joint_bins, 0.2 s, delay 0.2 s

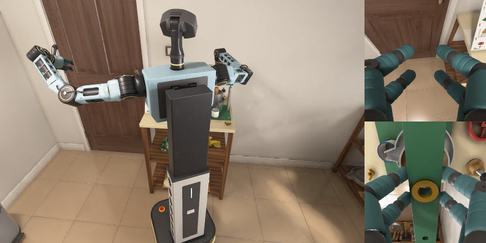R joints 48 63 -34 81 -111 102 -148, 494 -463 254, 1 0 -100, 90 -43 1, 31, tips 19 -24 130, 19 23 130, -19 23 130, -19 -24 131. L joints 50 68 -4 64 -83 87 -136, 551 534 476, 70 -44 -56, -53 -85 0, 25, tips 19 20 131, 19 -21 131, -19 -21 131, -19 20 131. Torso joints 848. Base. Camera -848 289 907, 78 -27 -56, -33 -94 0

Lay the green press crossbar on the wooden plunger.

126 128 128 129 128 126 128 38 128 128 128 128 128 128 128 128 128 128 128 128 128 128 128 128 128 128 128 56 128 128 128 128 128 128 128 128 128 128 128 128 128 128 128 128
